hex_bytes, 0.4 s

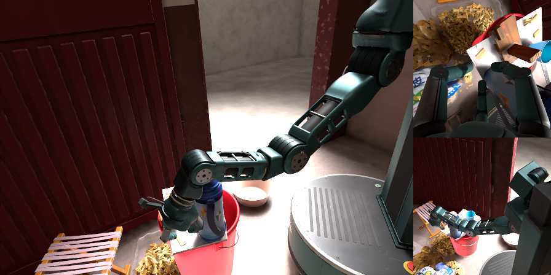R -126 545 502, -13 92 38, 66 -20 72, 39, tips 0 -28 152, 24 14 152, -24 14 152. Camera 979, -4 46 89, 100 9 0

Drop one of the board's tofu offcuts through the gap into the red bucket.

8657D3A5E79E8E17E5BAF800800800800800800800800800
